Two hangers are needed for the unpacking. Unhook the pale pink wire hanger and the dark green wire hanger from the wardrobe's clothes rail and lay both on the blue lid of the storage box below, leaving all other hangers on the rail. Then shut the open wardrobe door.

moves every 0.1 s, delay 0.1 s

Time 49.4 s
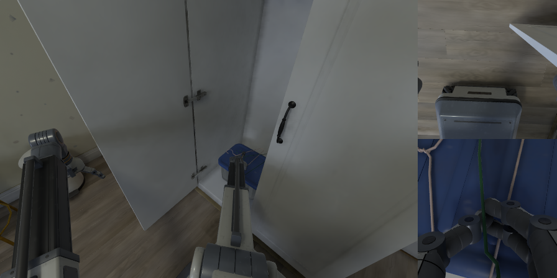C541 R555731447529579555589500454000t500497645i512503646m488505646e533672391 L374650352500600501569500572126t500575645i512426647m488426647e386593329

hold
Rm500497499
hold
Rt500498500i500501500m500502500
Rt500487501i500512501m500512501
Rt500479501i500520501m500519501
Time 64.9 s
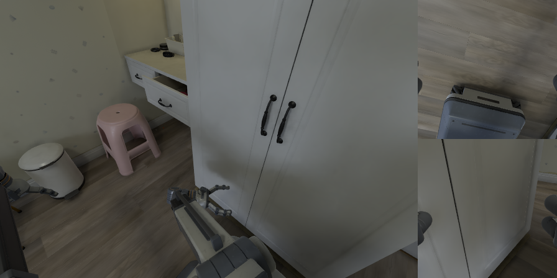C541 R520686358600509496496500400110t500436646i512563647m488563647e470667342 L341650328500600500550500587126t500575645i512426647m488426647e358592309

done
